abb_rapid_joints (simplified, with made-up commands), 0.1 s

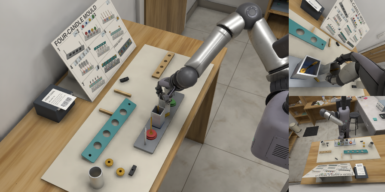R joints 133 27 50 118 -99 -72 116, 479 -73 110, 0 0 -100, 86 -51 0, 39, tips 14 13 105, 20 64 106, 5 64 105, -8 36 47. Torso joints 683. Base. Camera 162 777 1063, 30 -63 -72, -90 -43 0
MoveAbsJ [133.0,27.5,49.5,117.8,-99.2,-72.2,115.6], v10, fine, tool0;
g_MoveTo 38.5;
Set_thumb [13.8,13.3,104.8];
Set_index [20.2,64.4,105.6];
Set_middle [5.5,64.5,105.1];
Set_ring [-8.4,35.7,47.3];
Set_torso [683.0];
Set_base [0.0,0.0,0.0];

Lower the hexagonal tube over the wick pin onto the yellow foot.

MoveAbsJ [131.8,26.7,48.7,118.0,-100.6,-71.4,117.2], v60, fine, tool0;
g_MoveTo 23.8;
Set_thumb [14.5,27.9,102.6];
Set_index [18.9,55.8,104.2];
Set_middle [5.2,57.2,103.9];
Set_ring [-8.4,35.8,47.3];
Set_base [-0.1,-0.1,0.0];
